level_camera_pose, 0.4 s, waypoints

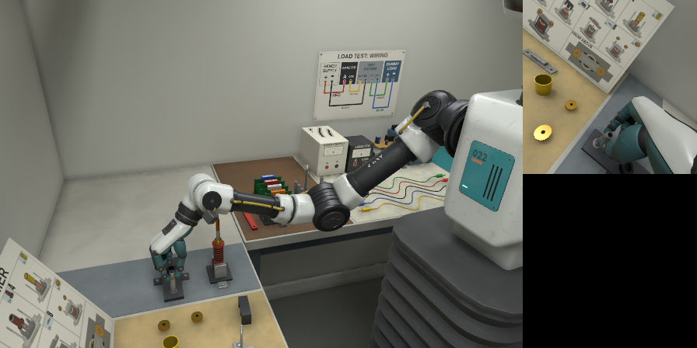R -203 640 719, 7 99 -13, -89 0 -45, 2, tips 15 34 125, 16 57 127, 7 44 67, -10 41 59, -21 41 54. Base. Camera 705, 1 45 89, 100 -3 0
R449660430507599487411500455002t500500500i500500500m500500500r500500500l500500500 B500500500

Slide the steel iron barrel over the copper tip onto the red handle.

R453625432508599487415500448000t501508498i501492498
